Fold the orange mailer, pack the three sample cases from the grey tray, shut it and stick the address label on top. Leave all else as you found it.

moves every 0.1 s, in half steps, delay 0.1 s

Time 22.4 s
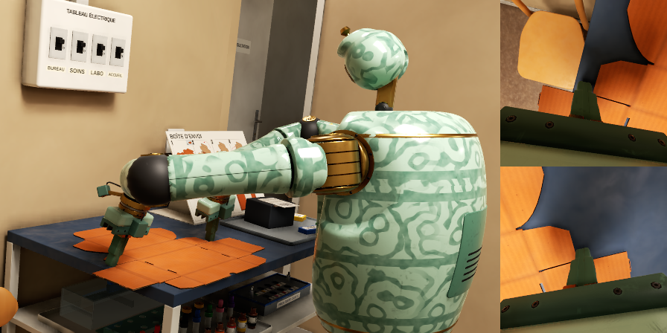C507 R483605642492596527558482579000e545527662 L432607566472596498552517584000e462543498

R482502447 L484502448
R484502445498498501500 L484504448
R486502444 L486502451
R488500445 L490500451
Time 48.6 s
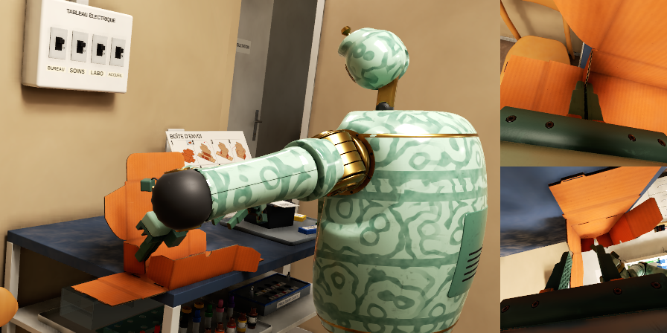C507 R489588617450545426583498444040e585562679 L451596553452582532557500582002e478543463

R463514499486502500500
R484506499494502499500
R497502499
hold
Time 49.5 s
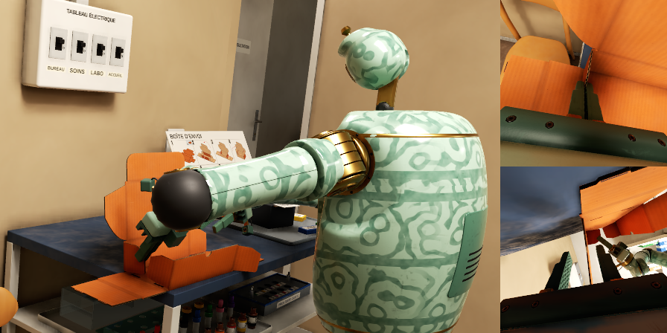C507 R481591618449534421582492443040e581569674 L451596553452582533557500582002e478543463

hold
hold
R485510479499502498496
R472518459498502497491
R464522447497502495500
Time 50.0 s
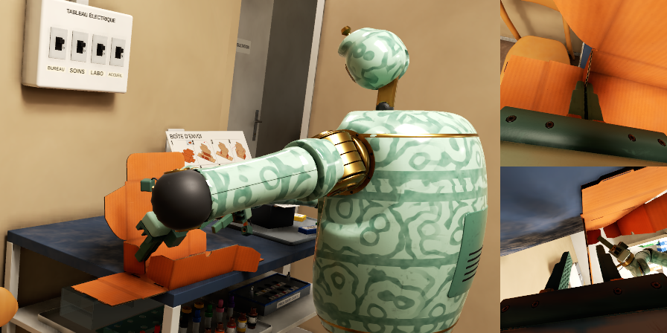C507 R480591617449534421582492443036e579569673 L451596553452582532557500582002e478543463

R465522449497504495495
R465524449497504495500
R467522452498504497494
R475516464499502498500
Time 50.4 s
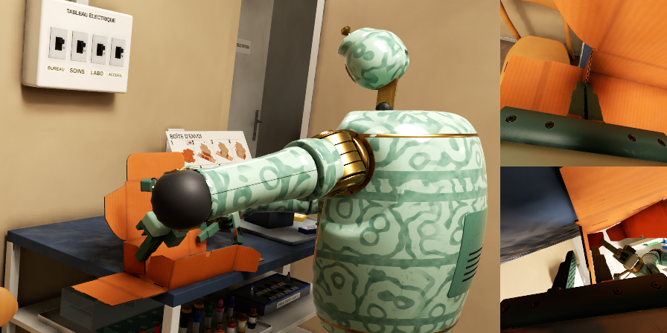C507 R473596606448534421581488442026e571572667 L451596553452582533557500582002e478543463

R485510479499500498480
R493504493500500500500
hold
hold
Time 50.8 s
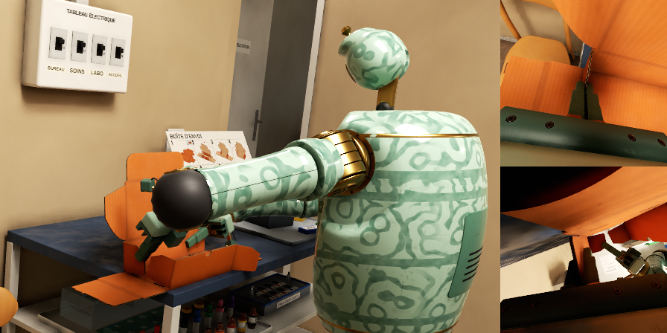C507 R470598601448534421580486442003e568574663 L451596553452582532557501582002e478543463

L498516501497502495518
hold
hold
hold
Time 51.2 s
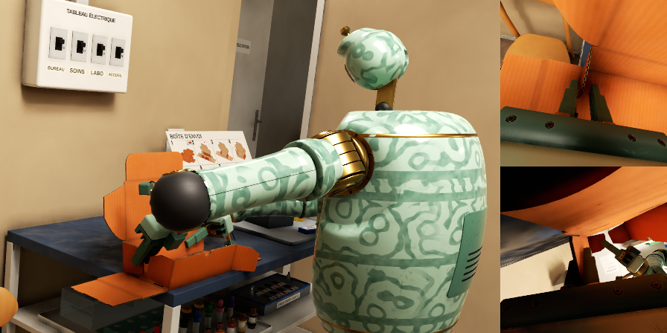C507 R469598601449534421580486442003e567574663 L451599553454583532557500582020e478544463

L505490497
L517460493
R502502499502500503500 L527430483501502497495
R505502497509500513500 L512430465499508481500
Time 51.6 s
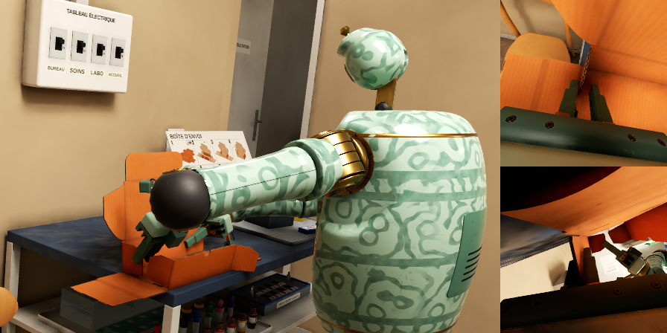C507 R469598601449534421580486442003e567573663 L452595552454583532557500582020e478542463

R507500495516500523500 L488448448500516461488
R507500495513500518500 L458474436510524444500
L437492430524526437485
L417508429533522443500
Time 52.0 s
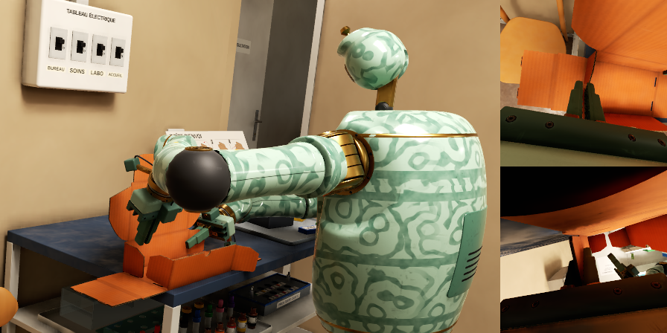C507 R470598600445534424581499441003e569574664 L451585543478591536564485576006e485532453

R500500500501500502500 L409524432537518455500
L417546433532514468500
L430562434525508480500
L450572442516504489500
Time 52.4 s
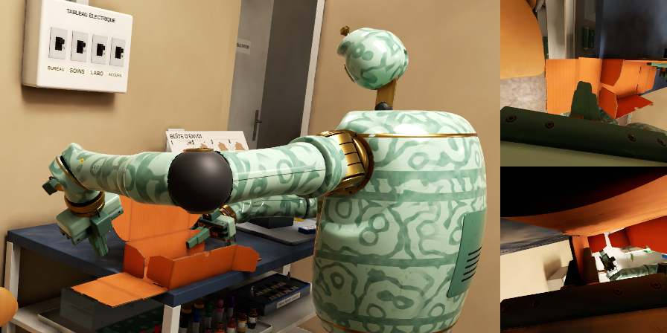C507 R471598600445534424581500441003e569574664 L433589528515580558562447558000e484534455

L467574452508502494500
L482554471
L494524487500500500500
R500500500
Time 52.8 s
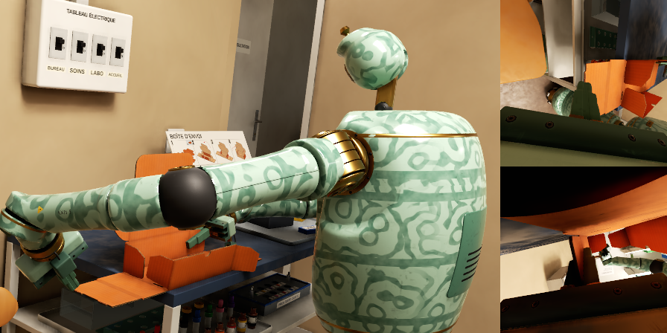C507 R470598600445534424581500441003e569574664 L426603518521574564559438551000e480541460

hold
hold
hold
L504530502
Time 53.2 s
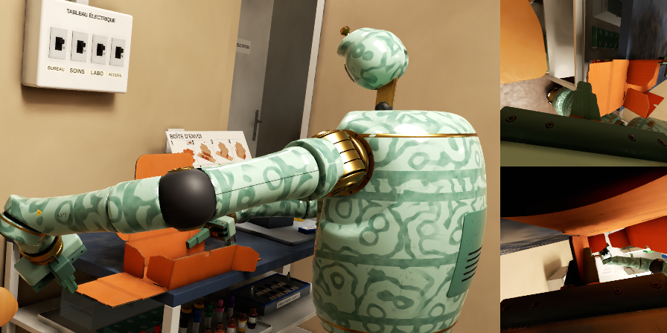C507 R470598600445534424581500441003e569574664 L426604518521574564559438551000e480542460

L506556505500498500500e497514509
L512554511e497510507
L514528517
L523512526
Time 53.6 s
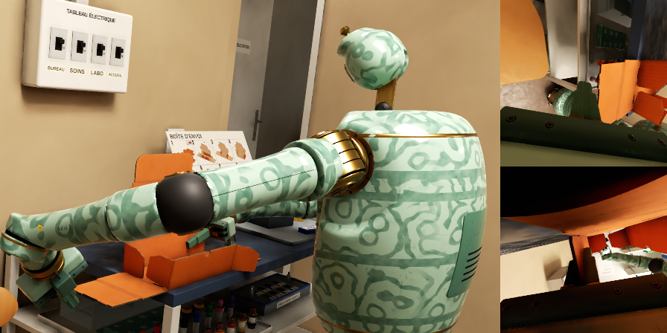C507 R470598600445534424581500441003e569574664 L427612519521574564559438552000e479544462

L523500530
L516482520
L506464508
L506446508500500500500
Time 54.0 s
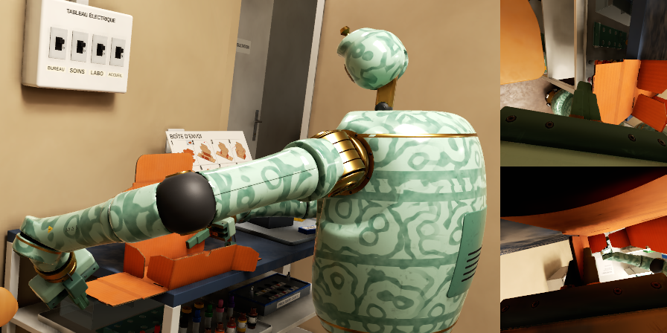C507 R470598600445534424581500441003e570574664 L430612524520574564559439552000e480543460

L508436512
L511434516
L515434521
L521438527
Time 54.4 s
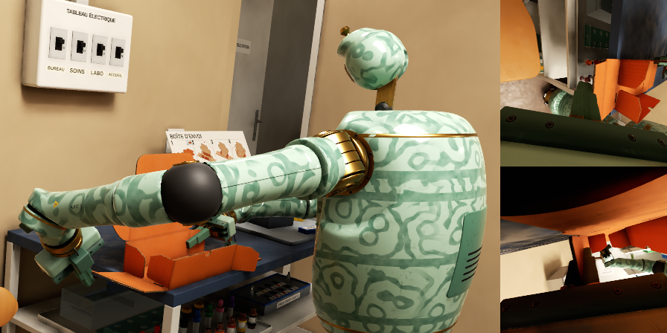C507 R470598600445534424581500441003e570574664 L432600526520574564559439553000e482538457

L526442533500500500520
L527458539
L528474544502500499540
L530484550502502499528
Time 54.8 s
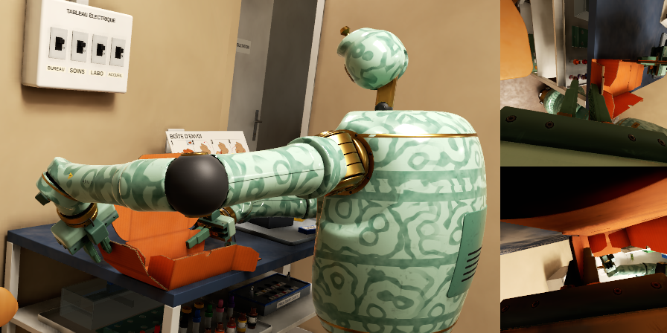C507 R470598600445534424581500441003e569574664 L436589533519574564559439553020e484535455

L532486553500502500525
L534492557
L536500555503500501500
L538508554504500502500
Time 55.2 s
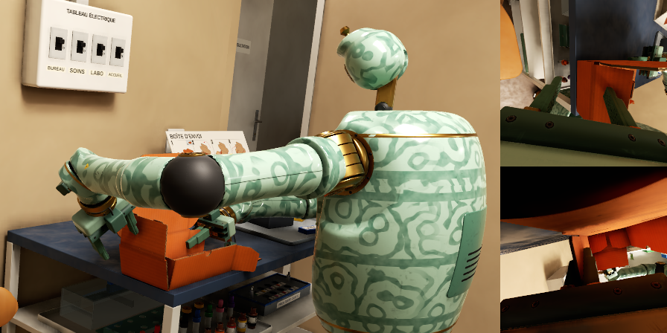C507 R470598600445534424581500441003e569574664 L442586544520574564559439553068e482536457

L538516554502500506496
L534522545499496516500
L528528534494492523492
L520526518482488534500
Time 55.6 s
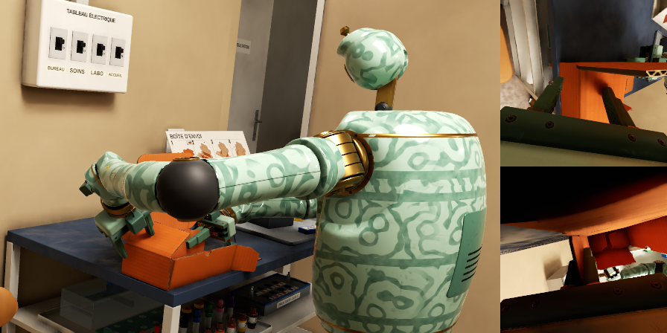C507 R470598600445534424581500441003e570574664 L449589554515575564562442553063e481538458

L511518505471482542493
L505518497465476544500
L500526493465474544489
L495540489467474540500e473520538
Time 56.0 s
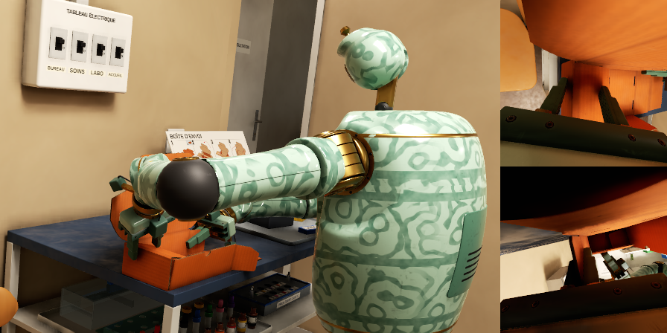C507 R471598600445534424581500441003e569574664 L453594556487586550566470568051e480538459

L496550488473478531495e476528539
L494544487482486520496
L495534489488494508496
L491516487
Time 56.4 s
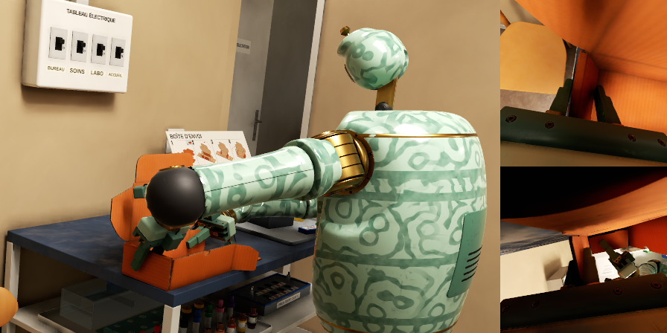C507 R471598600445534424581500441003e569574664 L452602555462587530559498581035e476543466

L489504484498500501487
L487498482
L487496482498500501490
L492496488498498501485
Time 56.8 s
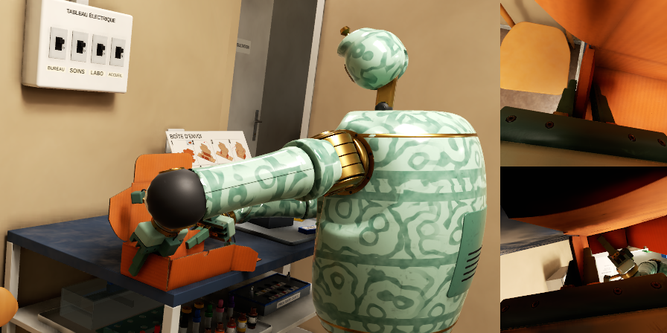C507 R470598599445534424581499441003e569574664 L450604552461587529559499581023e477543465

L497496495498498501485
L499496498498500501500
hold
L501498497
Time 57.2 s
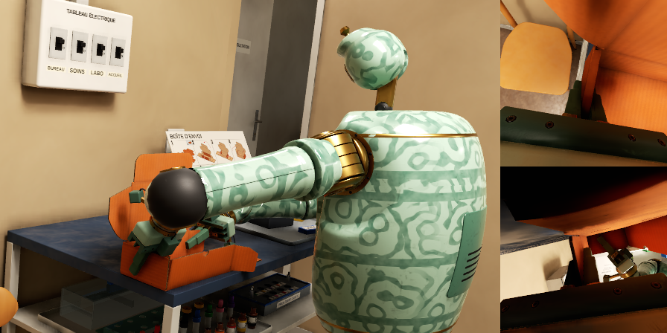C507 R470598599445533423581499441003e569575664 L450603552461587528558500581009e477543464

hold
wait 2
L499498498503500505507
L499498498507500510500
L500502500509500513500
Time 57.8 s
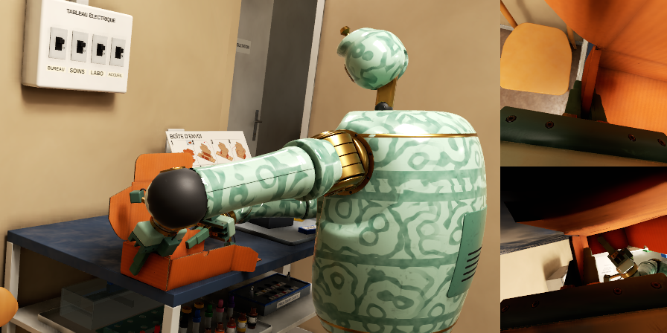C507 R470598599445534424581500441003e569574664 L450603552459587529558500582009e477543464

L500508500507500514500
L501512497505502511500
L502518496503502508500
L502520496502502503507
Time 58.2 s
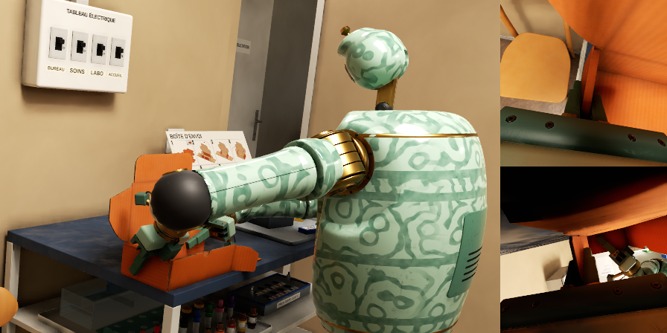C507 R470598599445534424581499441003e569574664 L450604552453582533558500582009e478543463

hold
L502516496
hold
R500500500500500500500
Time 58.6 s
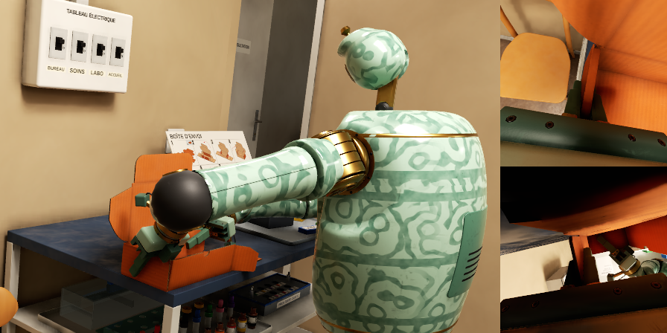C507 R470598599445534424581499441003e569574664 L450604552453582533558500582009e478543462

hold
hold
hold
R499500498
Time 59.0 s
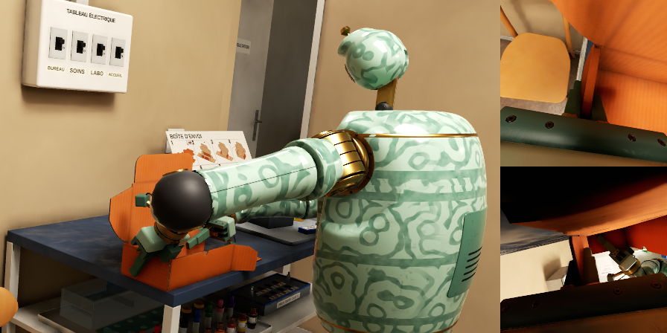C507 R471598599445534424581499441003e569574664 L450604552453582533558500582009e478543462

hold
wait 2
R499500498500500500520 L502514496502500503490
L501512497
R503496505 L501510497
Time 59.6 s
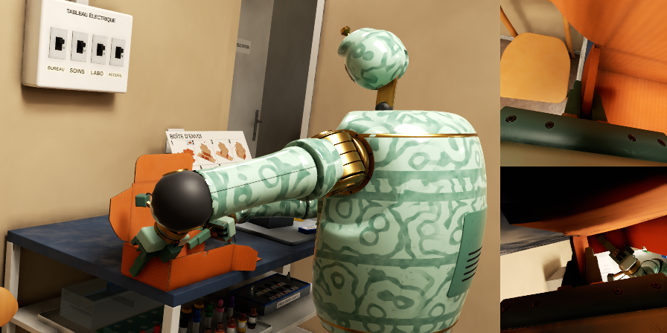C507 R471598599445534424581499441021e569574664 L450604552453582533558500582009e478543462

R526482533501500502500 L501508497
R549468563 L501506497
R559464578
R552468578504496502493
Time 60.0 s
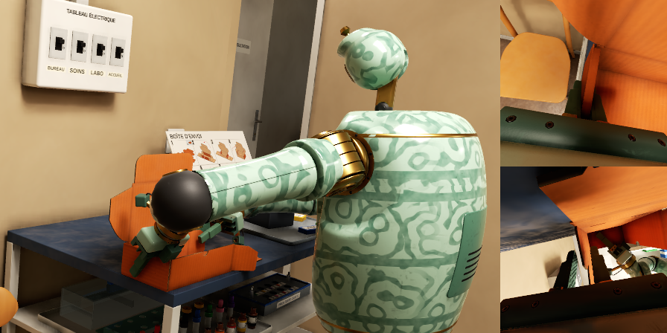C507 R477594608445534424581500441023e575572669 L450604552453582533558500582009e479543462

R526486565521488512500
R499502552540480526492
R479516536560466541500
R471520525574454551495
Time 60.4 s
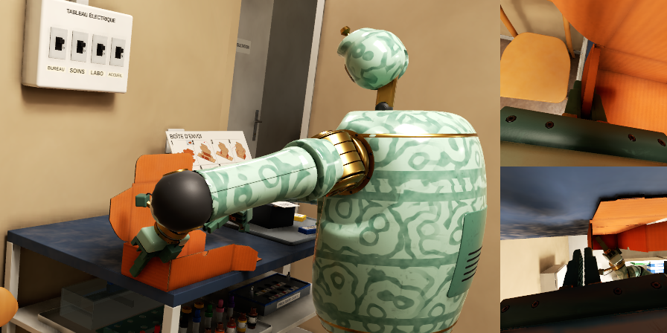C507 R481592621447542426585522451005e582567675 L450604552453582533558500582009e479543462

R471520511574450551500
R476518497568450545500
R481514486555456537500
R486510483543464531500
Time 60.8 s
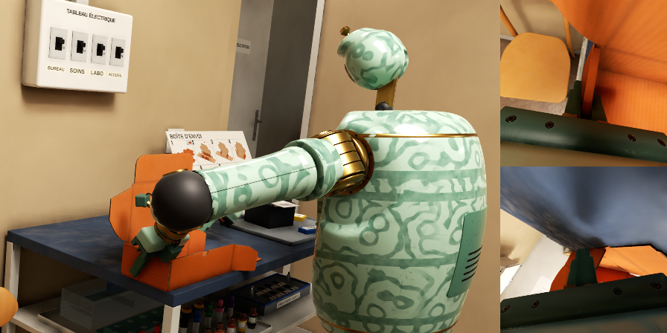C507 R475596622454560435577563504000e572561675 L450604552453582533558500582009e479543462

R492506488524478517500
hold
hold
hold
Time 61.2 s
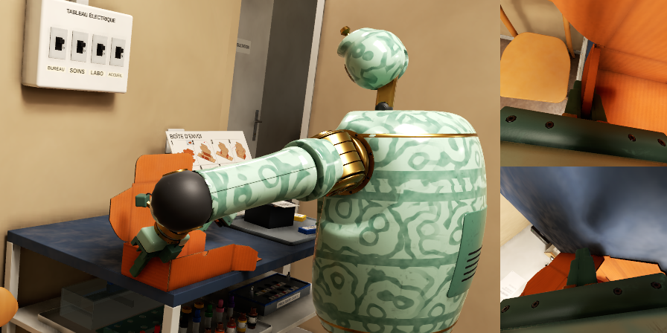C507 R474597620456564438568569523000e568558673 L450604552453582533558500582009e479543462

hold
hold
R502498499
R503498498
R502498499
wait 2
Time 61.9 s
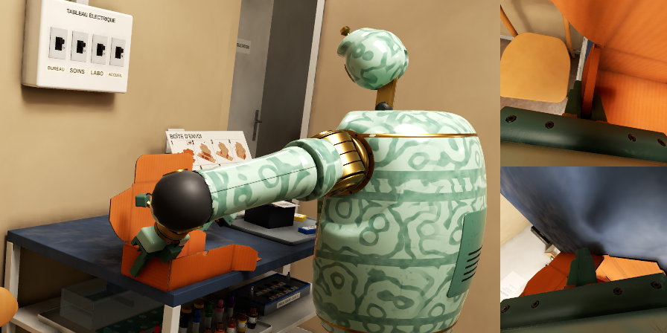C507 R474597620456565438568569523000e568558674 L450604552453582533558500582009e479543462

R497504482
R498510465
R505510455502500503500
R516508457507498507500
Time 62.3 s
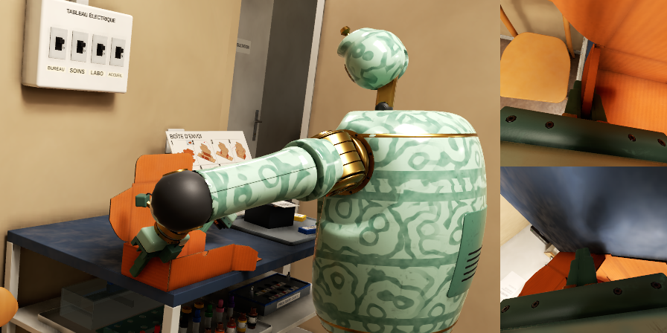C507 R474598616456565438568569523000e567559673 L450604552453582533558500582009e479543462

R536506458524496517500
R551506455540494526500
R544504445550490531500
R524502437555488530500
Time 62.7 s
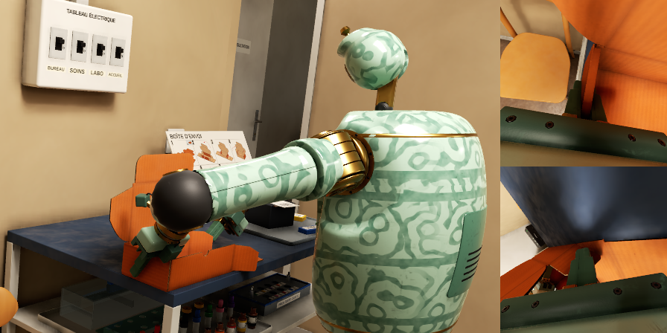C507 R482600607448569450557572540000e569558675 L450604552454582534558500581009e479543462

R499502432556490524500
R479502434554492518500
R458502444550494512500
R443502457542496508500
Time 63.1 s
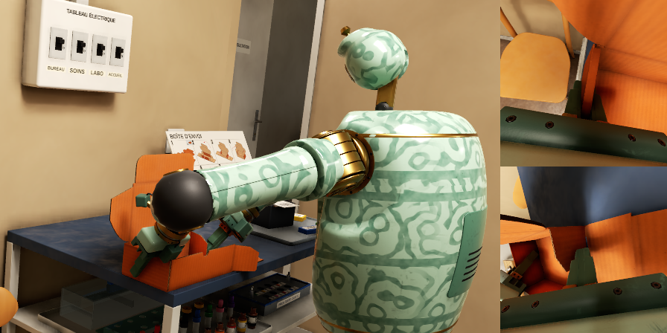C507 R481601594439575475542558569000e558554668 L450604552454582533558500581009e479543462

R444502476527498503500
R454502493516500501500
R468502503
R478500503503500501500
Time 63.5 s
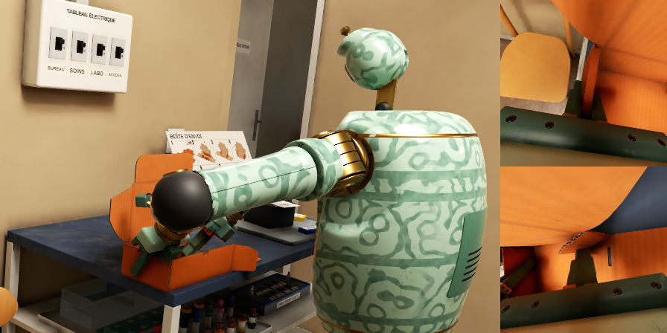C507 R471601590437576487540546579000e545549657 L450604551453582533558500582009e479543462

hold
R500496500
R524484500498500497500
R547462501495500493500
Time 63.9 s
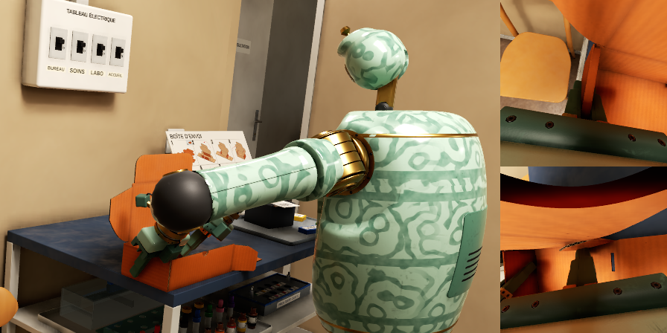C507 R470601590437577487540546579000e544548655 L450604551453582533557500582009e479543462

R551430511502498489500
R548406520506498481500
R560422509498502470500e506432520
R580456493486510459500e510470515
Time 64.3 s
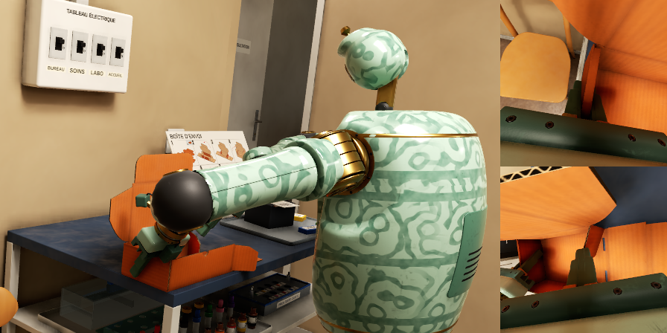C507 R480586592445582488544541580000e545537661 L450604551453582533558500582009e479543462

R605482483474520448500
R617492472466526443500
R611506445462536449500
R592522422463542457500
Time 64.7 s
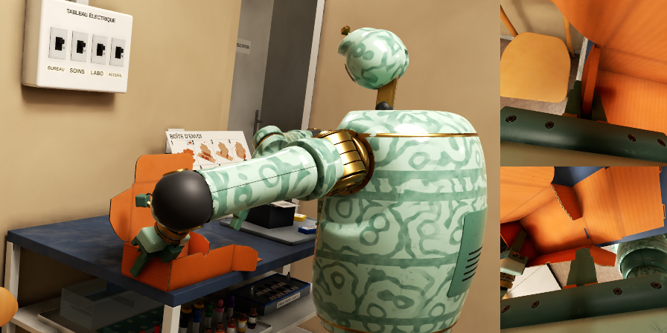C507 R502582588473593476569536563000e549535665 L450604551453582533558500582009e479543462

R558540433476532473500
R530554459487518485500
R508562487
R501562504
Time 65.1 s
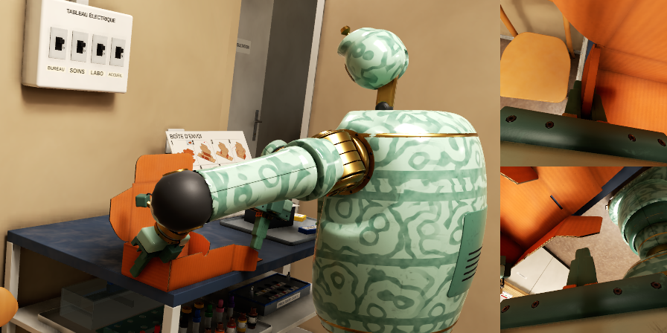C507 R512592577483593466585531543000e548547662 L450604552453582533558500582009e479543462

R498540526501496502500
R496516544501492504500
R485502556504484509500e531492534
R472500561509474513500e525484529
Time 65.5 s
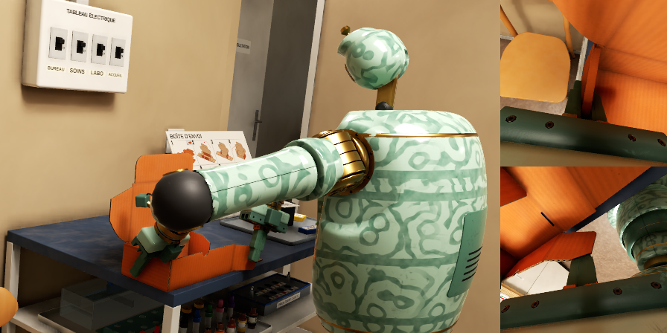C507 R512599583483592466583532546000e553551665 L450604551453582533558500582009e479543462

R453500552514458520500
R437500536517450525500
R430500512513464518500
R429500493507482510500
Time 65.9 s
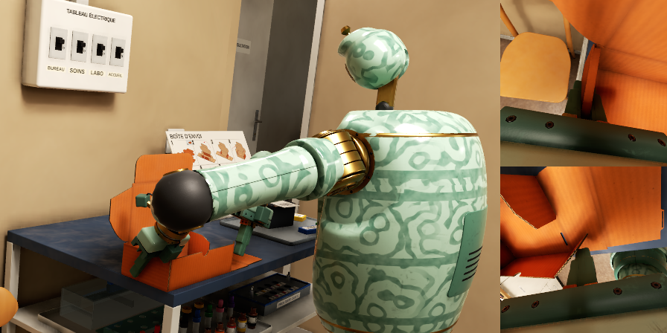C507 R501599592479593469560537571000e555546668 L450604551453582533557500582009e479543462

R436500471
R448500453
R467498442
R485498440
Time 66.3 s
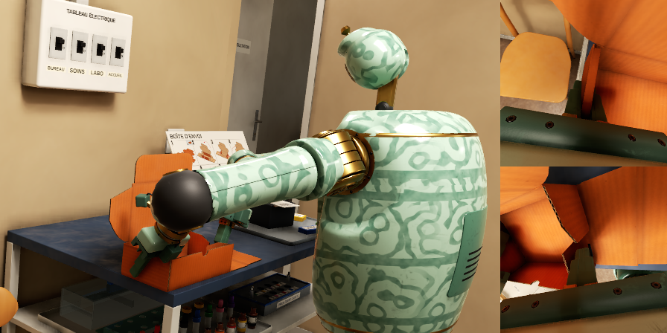C507 R489599585479593470556537574000e546545660 L450604551453582533557500582009e479543462

R498498448
R508500458
R513500474
R514500485
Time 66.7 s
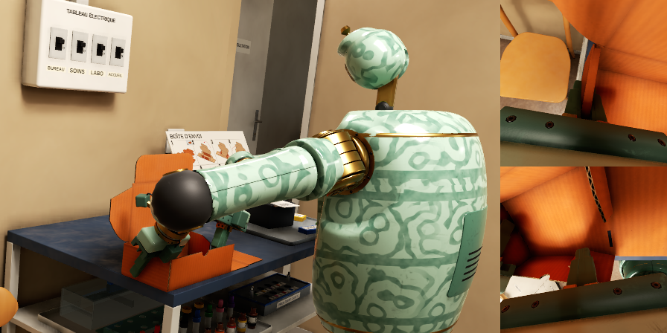C507 R489599575478593470557537574000e541545652 L450604551453582533558500582009e479543462

hold
R503496501500498500500
R493482522507496495500 L496506498
R484462547511494495500
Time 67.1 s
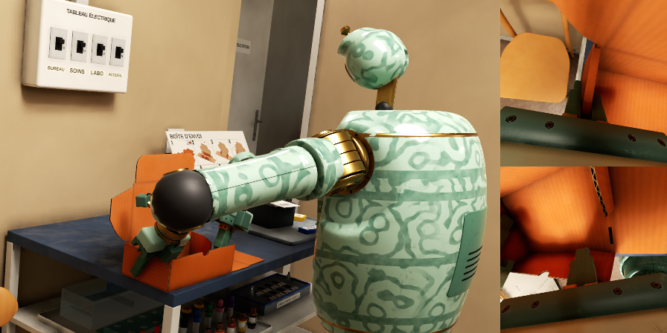C507 R490598575478593470556537574000e541545652 L450604552454582534559500581009e479543462

R490438563506498505500
R505426574496502519500e550472572
R521446600494500533500e592500604 L497506499501500504500
R531478629495496545500
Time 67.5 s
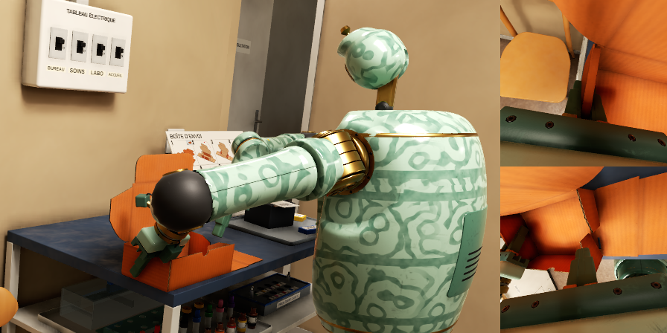C507 R490585589471592472552540575000e545537660 L450604551454582533558500582009e479543462

R538498642494492543500
R545510639492492537500
R556540622488492525500
R563568598487494516500
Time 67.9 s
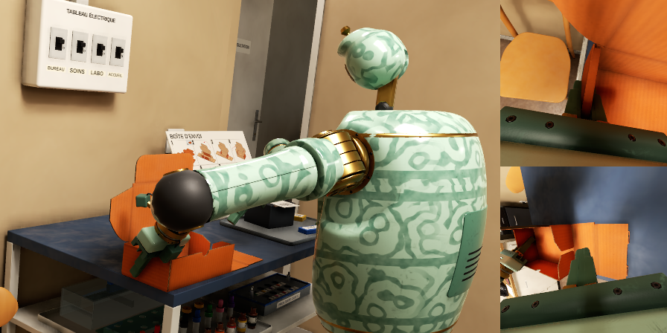C507 R498585617448578465534556575000e576542683 L450604551453582533558500581009e479543462

R544556557
R518524522
hold
R499500498
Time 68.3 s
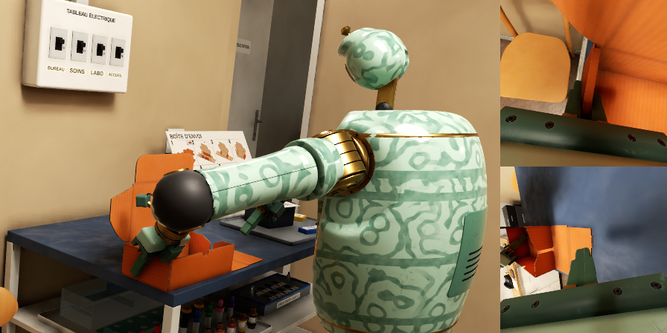C507 R505594628445573460530562573000e597547687 L450604552453582533558500581009e479543462

L497506499502500503500
L497506499507500500500
R499502498 L497504499510500498500
R501514494 L497504499514500495500
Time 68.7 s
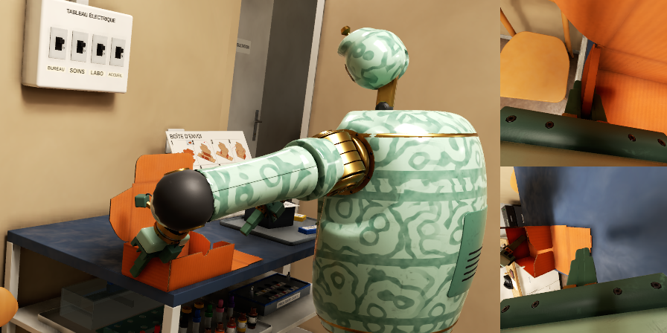C507 R505594627445574460530562573000e597547687 L450604551455582535558497581009e479543462

R500526490 L497504499514500495500
R497522485 L497504499513500494500
R495512482 L497502499513500494500
R491504480
